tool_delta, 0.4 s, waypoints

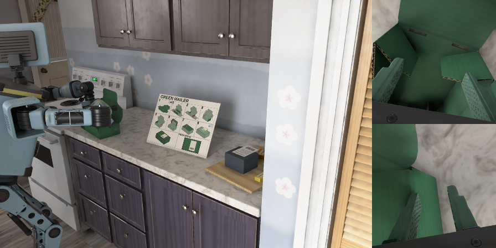R -469 691 1872, 27 74 62, 64 34 -69, 36. L -632 687 2037, 16 97 -15, 69 0 72, 78. Base. Camera 765, -1 35 94, 100 3 0

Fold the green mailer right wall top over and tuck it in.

R480510523473499478490 L500500507502500500498 B500500500
